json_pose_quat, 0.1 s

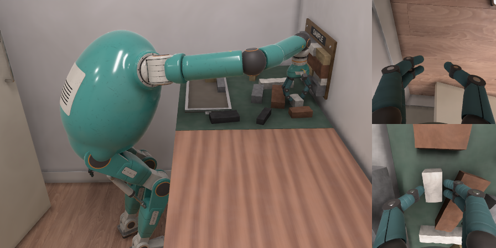R 646 -363 841, 4 -1 -100, -93 36 -4, 38, tips 0 -28 145, 12 26 147, -12 27 147. L -118 397 248, -3 7 -100, -48 -88 -5, 40, tips 0 29 146, 12 -28 147, -12 -28 147. Base. Camera -384 -1371 1484, 39 78 -49, 88 -46 -3
{"right": {"position": [0.646, -0.363, 0.841], "rotation": [0.013, -0.565, 0.825, -0.016], "gripper": 0.038, "thumb": [0.000, -0.028, 0.145], "index": [0.012, 0.026, 0.147], "middle": [-0.012, 0.027, 0.147]}, "left": {"position": [-0.118, 0.397, 0.248], "rotation": [0.030, -0.968, 0.247, 0.023], "gripper": 0.040, "thumb": [0.000, 0.029, 0.146], "index": [0.012, -0.028, 0.147], "middle": [-0.012, -0.028, 0.147]}, "base": [0.000, 0.000, 0.000]}

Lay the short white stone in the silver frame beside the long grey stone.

{"right": {"position": [0.647, -0.362, 0.837], "rotation": [0.013, -0.565, 0.825, -0.015], "gripper": 0.032, "thumb": [0.000, -0.028, 0.146], "index": [0.012, 0.021, 0.147], "middle": [-0.012, 0.022, 0.147]}}
